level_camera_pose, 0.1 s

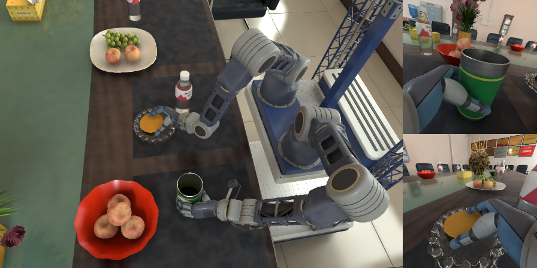R -86 964 689, -76 63 -16, -30 -13 94, 73, tips 12 -4 105, 18 75 108, 3 88 106, -11 84 103. L 51 964 404, -49 50 71, 84 5 54, 72, tips 13 5 105, 17 -79 105, 3 -80 105, -10 -75 102. Camera 1012, 8 83 56, 100 -9 0
R479741422424563484470487594073t500500500i500500500m500500500r500500500 L513741351451550571584505554072t500500500i500500500m500500500r500500500

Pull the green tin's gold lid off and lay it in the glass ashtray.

R479742422424563484470487594057t499528501i495499500m504477500r502490501 L513741351451550571584504554057t501467501i499522499m500514499r501505500
